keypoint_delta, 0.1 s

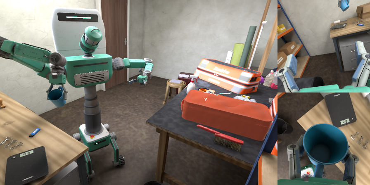R -442 414 816, 3 89 -45, -100 0 -7, 71. L 0 469 1229, -44 7 -90, -89 9 44, 116. Base. Camera 685, 1 41 91, 100 -4 0

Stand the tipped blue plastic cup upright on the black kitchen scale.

R501499501492501499507501500 L501500501499500500499500500 B498494495
